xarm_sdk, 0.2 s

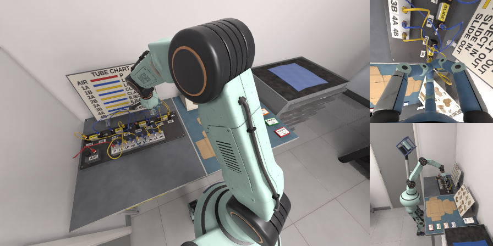R 554 183 197, 29 -9 -95, 92 -24 30, 0, tips 0 -3 140, 10 2 143, -10 1 144. Base. Head -20 53. Camera 38 184 709, 56 -21 -80, -34 -94 0
arm.set_servo_cartesian([553.6, 182.6, 197.5, 162.6, 0.7, 75.1])
arm.set_gripper_position(0)
arm.move_thumb(0.0, -3.4, 139.5)
arm.move_index(9.8, 2.4, 143.2)
arm.move_middle(-10.2, 1.2, 143.6)
base.move(0.0, 0.0, 0.0)
head.move(-20.1, 53.1)

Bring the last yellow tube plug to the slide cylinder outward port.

arm.set_servo_cartesian([572.1, 238.8, 186.4, 151.6, 0.0, 63.5])
arm.set_gripper_position(167)
arm.move_thumb(0.0, 13.6, 126.9)
arm.move_index(-22.2, -12.8, 113.6)
arm.move_middle(23.0, -13.5, 113.8)
